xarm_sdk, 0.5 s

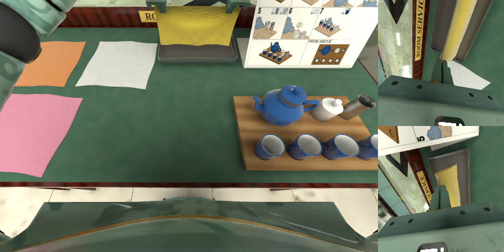R 697 -122 1002, 54 0 -84, -84 0 -54, 2. L 698 79 1002, 54 1 -84, -84 1 -54, 2. Base. Head 0 63. Camera 190 0 1219, 45 0 -89, 0 -100 0
right.set_servo_cartesian([696.5, -121.7, 1001.6, -147.2, 0.0, -90.3])
right.set_gripper_position(15)
left.set_servo_cartesian([697.8, 79.0, 1002.4, -147.0, 0.8, -89.9])
left.set_gripper_position(16)
base.move(0.0, 0.0, 0.0)
head.move(-0.1, 63.0)

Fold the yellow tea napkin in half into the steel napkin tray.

right.set_servo_cartesian([778.4, -131.1, 997.8, -136.6, -0.1, -90.3])
right.set_gripper_position(23)
left.set_servo_cartesian([779.5, 71.6, 1000.1, -136.0, 1.0, -89.8])
left.set_gripper_position(23)
base.move(0.0, 0.1, 0.0)
